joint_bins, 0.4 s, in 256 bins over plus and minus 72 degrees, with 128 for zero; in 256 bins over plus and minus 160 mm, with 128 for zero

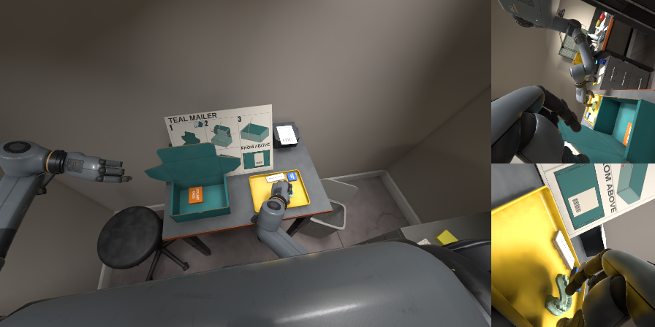R joints -19 13 -37 93 -59 -65 51, 396 -224 892, 3 -59 -81, 99 -8 10, 17, tips 17 23 124, 26 69 125, 6 44 75, -13 40 67. L joints 7 54 -7 70 -63 96 41, 467 332 1096, 32 -50 -81, 48 82 -32, 17, tips 17 -23 123, 26 -69 125, 6 -44 75, -13 -40 67. Torso joints 874. Base. Head -9 57. Camera 119 -10 1615, 53 -8 -84, -15 -99 0

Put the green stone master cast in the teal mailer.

129 128 128 125 127 129 131 47 128 128 128 128 128 128 128 128 128 128 128 128 128 128 128 128 128 128 128 44 128 128 128 128 128 128 128 128 128 128 128 128 128 128 128 128 128 128
